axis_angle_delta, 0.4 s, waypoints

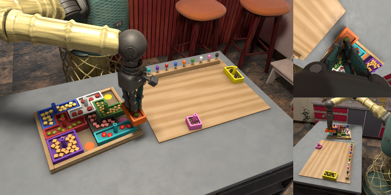R 688 -368 150, 0 -1 -100, 6 -100 1, 9. Base. Camera 1127 -778 748, -49 53 -69, 73 69 2

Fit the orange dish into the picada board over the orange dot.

position: -7.8 -15.1 -1.5; rotation: -0.59 0.44 -0.68 0.8; gripper: 0.6
base: 0.0 0.0 0.0
